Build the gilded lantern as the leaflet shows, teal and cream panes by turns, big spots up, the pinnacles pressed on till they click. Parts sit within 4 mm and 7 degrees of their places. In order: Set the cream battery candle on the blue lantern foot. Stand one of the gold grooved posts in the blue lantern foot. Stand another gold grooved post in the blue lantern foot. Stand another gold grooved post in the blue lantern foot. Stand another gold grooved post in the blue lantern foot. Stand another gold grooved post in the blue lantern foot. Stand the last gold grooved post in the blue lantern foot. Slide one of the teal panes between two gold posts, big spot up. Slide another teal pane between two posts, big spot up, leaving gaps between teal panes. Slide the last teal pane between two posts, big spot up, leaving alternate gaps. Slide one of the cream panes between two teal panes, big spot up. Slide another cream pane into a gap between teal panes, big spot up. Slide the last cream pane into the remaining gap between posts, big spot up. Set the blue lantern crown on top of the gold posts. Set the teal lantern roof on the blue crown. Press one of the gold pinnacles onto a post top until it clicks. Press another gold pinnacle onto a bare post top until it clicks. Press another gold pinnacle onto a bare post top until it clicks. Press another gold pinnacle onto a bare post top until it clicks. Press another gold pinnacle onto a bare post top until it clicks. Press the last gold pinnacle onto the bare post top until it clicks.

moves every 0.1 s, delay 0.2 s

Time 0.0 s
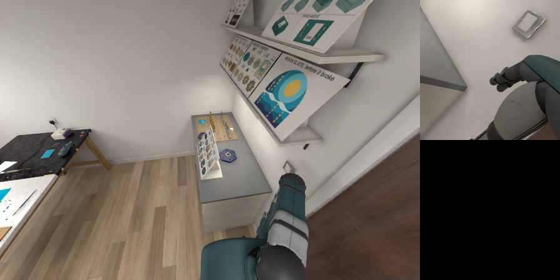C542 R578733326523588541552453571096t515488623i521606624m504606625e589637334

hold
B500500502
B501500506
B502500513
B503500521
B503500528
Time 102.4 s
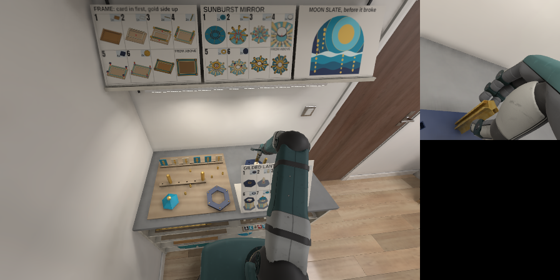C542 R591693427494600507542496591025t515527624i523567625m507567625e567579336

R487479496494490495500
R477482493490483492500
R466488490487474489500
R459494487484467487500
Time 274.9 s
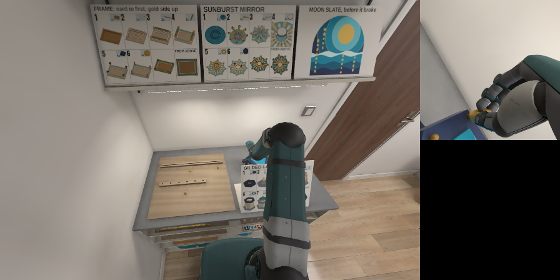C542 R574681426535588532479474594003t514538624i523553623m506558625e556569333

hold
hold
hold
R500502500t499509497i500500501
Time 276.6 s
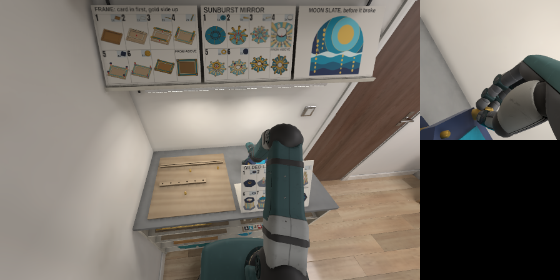C542 R574684426535587534479472594001t514541623i523554624m506560625e557571335

R501506499
R501503499
R501500500
R501498500t501510496i499496498m499491497
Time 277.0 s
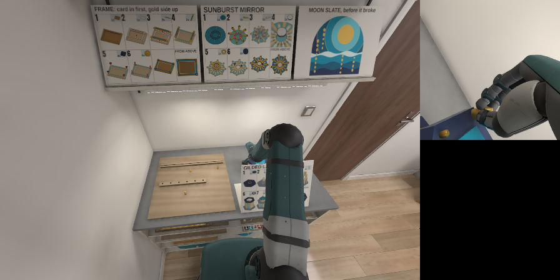C542 R574684426535588533479473594001t515541623i523554624m507560625e556570334

Rt500504499i500499499m500497499
R500499500t499499500i500501500m500502500
Rt499498500i500504501m500504500
Rt500496500i500505501m500505500
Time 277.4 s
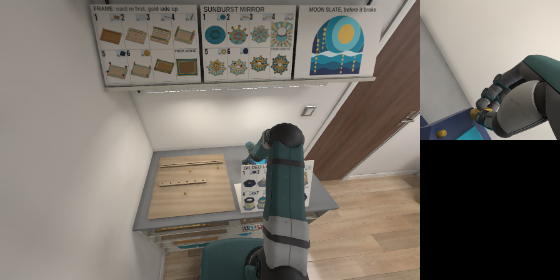C542 R574683425535588532480474594003t515539623i524554624m507560626e556570333

Ri500504500
Rt500497500i500503500m500501500
Rt500496501i500504501
Rt500496501i500504501m500499500
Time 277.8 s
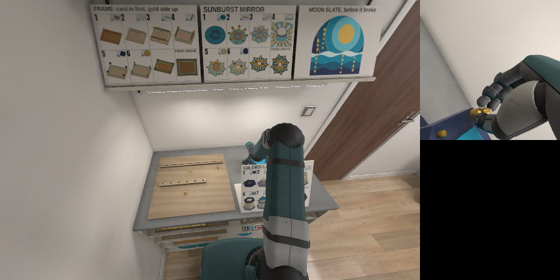C542 R574683425535588532480474594012t515535623i524559625m506565626e556570333

Rt500496501
Rt500497501i500502500
hold
hold
R500496500
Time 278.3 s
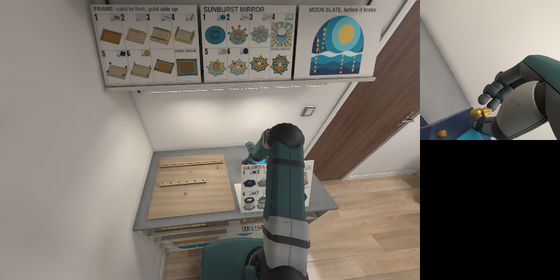C542 R574683425535588532480474594019t515530625i524563625m506564625e556570333

R497492499500500501500t501498500i500501500m500501500
R488490497498499502500
R477491495494499504500
R462498493490498507500
R450508491487498509500
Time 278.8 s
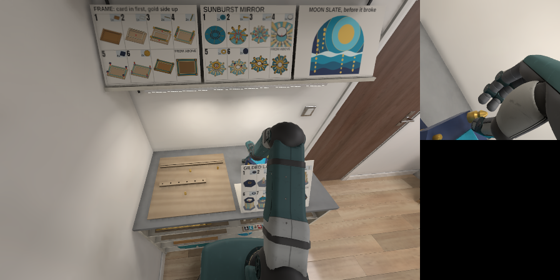C542 R571680425533589531479475595021t515529625i524564625m506565626e554566331

R442518489485497509500
R438524488483497509500
R436527488482498508500
R436527489483498507500
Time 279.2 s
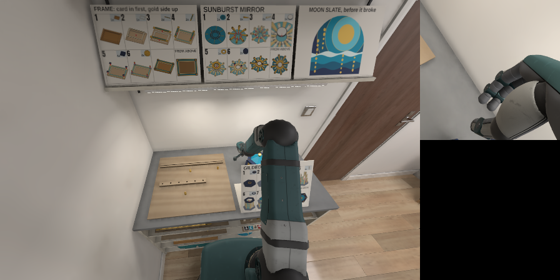C542 R546686419519598510478494597022t515528625i524564625m506565626e545567332

R441526490484498505500
R448522491486499503500
R462516493490499502500
R475510495494500501500
